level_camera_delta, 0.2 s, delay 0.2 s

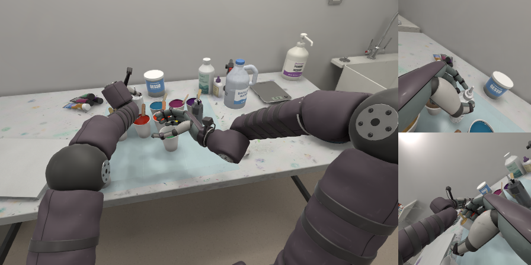R -132 413 500, -99 14 0, -1 -6 100, 72, tips 15 -1 140, 21 85 141, 4 85 140, -12 86 136, -27 89 121. L -289 472 801, 35 60 72, 90 -1 -43, 16, tips 15 -18 139, 15 -64 141, 7 -35 80, -9 -32 70, -22 -32 63. Camera 625, 0 66 75, 100 0 0

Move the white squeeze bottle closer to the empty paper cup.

R500500500500500500501t500500500i500500500m500500500r500500500l500500500 L500500500500500500484t500494500i500510499m500500500r500500500l500500500
